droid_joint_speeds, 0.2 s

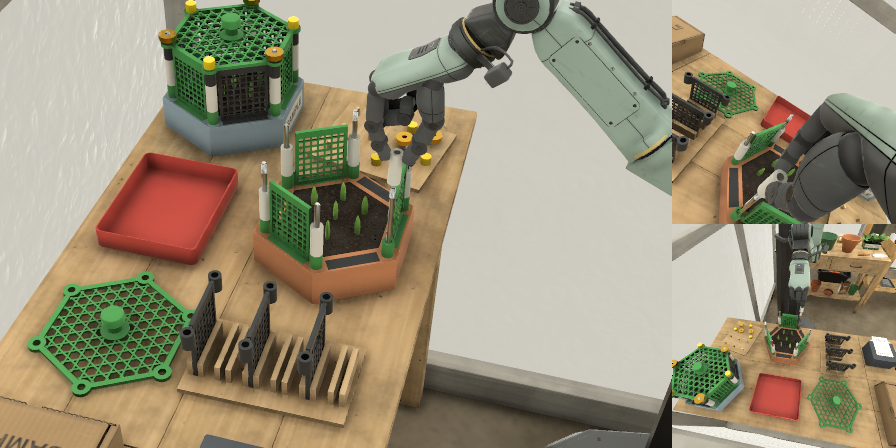R joints 53 -3 130 12 -89 -6, 392 -302 245, 10 6 -99, 75 -66 4, 3, tips 21 39 148, 22 70 150, 8 54 76, -13 51 67. Torso joints 785. Camera 939 583 1038, -35 -66 -67, -90 44 3

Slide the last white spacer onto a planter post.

[0.00, -0.01, -0.11, 0.01, 0.03, 0.01, 1.00, 0.000, 0.000, 0.000, 0.000, 0.000, 0.000, 0.000, 0.000, 0.000, 0.000, 0.000, 0.000, 0.000]
